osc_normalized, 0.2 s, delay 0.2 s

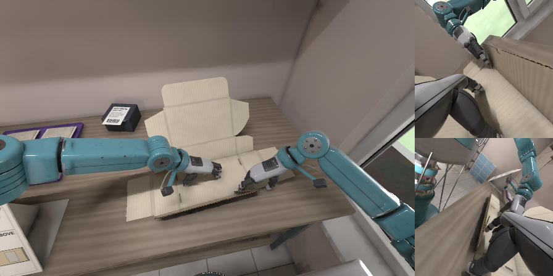R 369 -221 32, 0 4 -100, 12 99 4, 52, tips 15 3 125, 14 98 124, 6 44 74. L 439 -57 15, 7 -2 -100, -9 100 -3, 96, tips 15 13 122, 21 -106 124, 3 -105 125. Base. Head -11 48. Camera 146 -15 556, 66 -13 -74, -20 -98 0

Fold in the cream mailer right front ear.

[0.000, 0.000, 0.000, 0.000, 0.000, 0.000, -0.05, 0.000, 0.000, 0.000, 0.001, -0.014, 0.002, 0.000, 0.000, 0.000, 0.000, 0.000, 0.000, 0.000, 0.000, 0.000, -0.84, 0.000, 0.000, 0.000, 0.000, 0.000, 0.000, 0.006, -0.004, 0.000, 0.000, 0.000, 0.000, 0.000, 0.000]
